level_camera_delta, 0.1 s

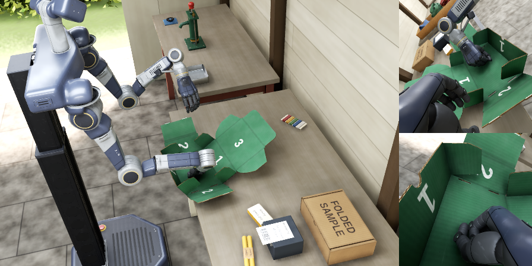R -132 1325 1338, -21 98 -7, -13 4 99, 0, tips 35 66 100, 21 42 63, 5 40 64, -10 38 58, -22 38 54. L -147 1126 1610, 5 100 -1, -32 3 95, 40, tips 15 -19 124, 21 -74 125, 4 -74 125, -13 -74 122, -27 -77 109. Base. Camera 1314, -5 62 78, 100 8 0

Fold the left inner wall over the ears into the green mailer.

R499505501499500500500t499499503i500500500m500500500r500500500l500500501 L524501455501498505501t500501500i500500500m500500500r500500500l500500500 B500500500
